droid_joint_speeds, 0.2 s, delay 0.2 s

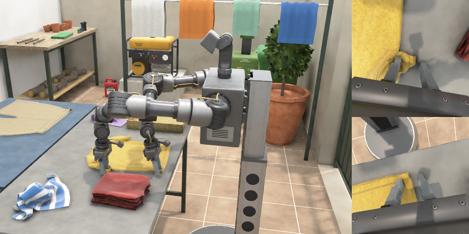R joints 91 -21 -108 85 -66 16 17, 330 142 20, -26 4 -97, 0 100 4, 35. L joints 99 17 -125 83 -59 13 -23, 583 191 18, -1 -1 -100, 0 100 -1, 41. Torso joints 686. Base. Camera -21 1690 923, 16 -92 -37, -98 -18 1

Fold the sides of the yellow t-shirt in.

[-0.02, 0.00, -0.02, -0.01, 0.01, -0.01, -0.01, 0.69, -0.02, -0.01, 0.00, -0.02, 0.01, -0.01, -0.01, 0.63, 0.000, 0.000, 0.000, 0.00]
